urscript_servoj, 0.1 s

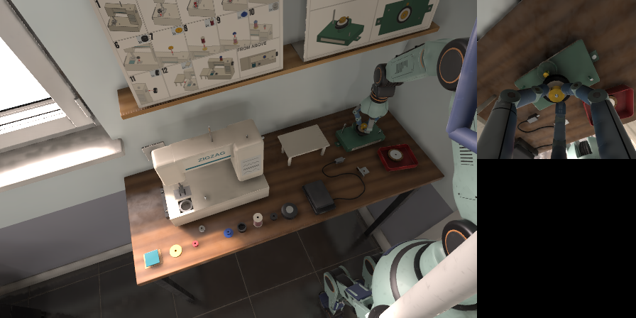R joints 14 40 93 3 39 135, 511 -135 843, 1 0 -100, -88 -48 -1, 26, tips 0 -22 146, 18 7 146, -14 16 145. Torso joints 271. Base. Camera -41 505 1740, 53 -11 -84, -30 -95 -6
servoj([0.2472, 0.7014, 1.6157, 0.0582, 0.6819, 2.3503])
rq_move(208)
set_thumb([0.000, -0.022, 0.146])
set_index([0.018, 0.007, 0.146])
set_middle([-0.014, 0.016, 0.145])
set_torso([0.271])
set_base([0.000, 0.000, 0.0000])

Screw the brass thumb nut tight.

servoj([0.2457, 0.5976, 1.7355, 0.0551, 0.5754, 2.3449])
rq_move(192)
set_thumb([0.000, -0.030, 0.146])
set_index([0.025, 0.014, 0.146])
set_middle([-0.023, 0.018, 0.146])
set_base([0.000, 0.000, -0.0004])
